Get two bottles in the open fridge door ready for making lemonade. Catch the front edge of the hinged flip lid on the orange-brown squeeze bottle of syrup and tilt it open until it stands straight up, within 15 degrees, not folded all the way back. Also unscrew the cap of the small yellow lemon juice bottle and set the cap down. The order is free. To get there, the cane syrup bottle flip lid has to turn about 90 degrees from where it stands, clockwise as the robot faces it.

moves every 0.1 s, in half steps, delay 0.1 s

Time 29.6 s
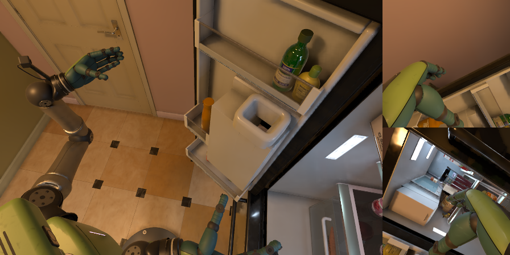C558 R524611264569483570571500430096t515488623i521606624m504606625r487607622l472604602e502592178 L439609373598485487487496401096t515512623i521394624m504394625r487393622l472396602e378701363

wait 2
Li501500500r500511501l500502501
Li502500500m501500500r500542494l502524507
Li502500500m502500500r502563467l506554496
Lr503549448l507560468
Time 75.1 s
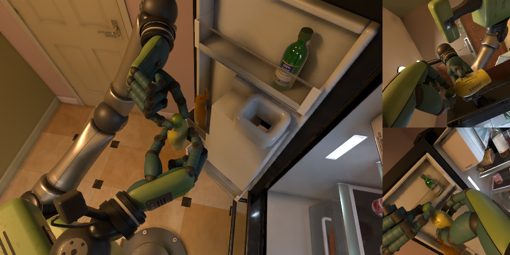C558 R492588298510517598600500490029t515524624i523569625m506567625r490543556l478542551e517597192 L491574301559523423579500561006t515469624i516439626m506456574r490460566l479461559e440629339

Lm500500497r500500497l501500497
Lt502480493m500500497r500500497l501500497
Lm500500497r500500497
L500500500500498500500m500500497r500500497l500500498
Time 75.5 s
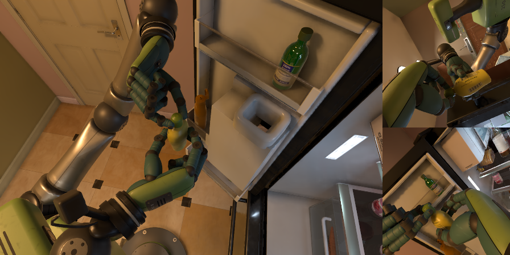C558 R492588298510517598600500490029t515524624i523569625m506567625r490543556l478542551e517597192 L491574301559523423579500561005t515468624i515440625m506456570r490460561l479461555e440629339

L499500498500494500500
L498500499500484500500m500500497r500499497l500499498
L497500497500474500500e471520536
L495500497500468500500m500500497
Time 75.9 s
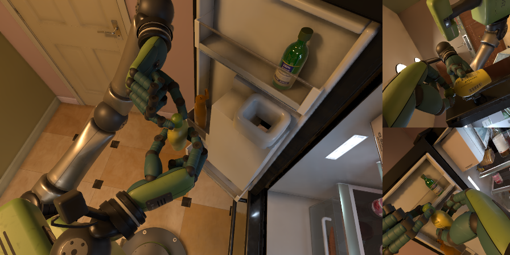C558 R492588298510517598600500490029t515524624i523569625m506567625r490543556l478542551e517597192 L491574300566523428574501568005t515468624i515440625m507456566r491460558l479460553e437632343

L495500497499466498500m500500497r499499499l500499499
L497500497499466498500
L497500497500468500500
L497500497500474500500m500499499r500499499l500499499
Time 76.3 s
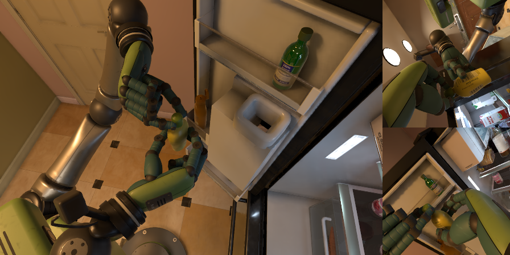C558 R492588298510517598600500490029t515524624i523569625m506567625r490543556l478542551e517597192 L491574300582522447554500584005t515467624i515440625m507456563r490459557l479459552e430635350

L497500497500482500500
L499500498500490500500
hold
hold
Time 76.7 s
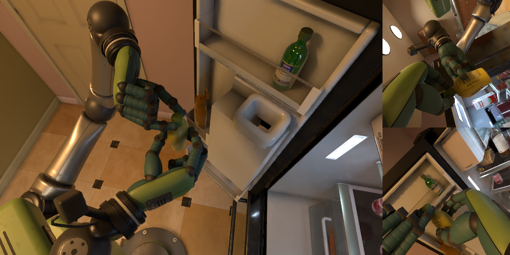C558 R492588298510517598600500490029t515524624i523569625m506567625r490543556l478542551e517597192 L491574300588522458543500590005t515467624i515440625m507455562r490458556l478458551e427635352

L500498500
hold
L500496500
hold
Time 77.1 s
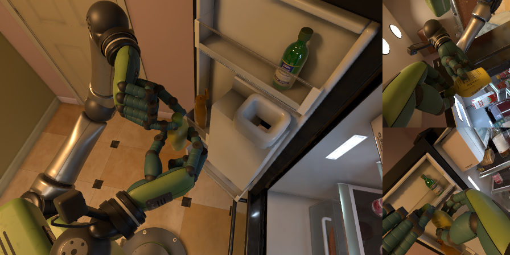C558 R492587298510517598600500490029t515524624i523569625m506567625r490543556l478542551e517597192 L491574300588522457544500590005t516467624i515440625m507455562r490458556l478458551e427635352

hold
hold
Rt501510498i500495499m500496499
Rt499500500i500499500m500499500
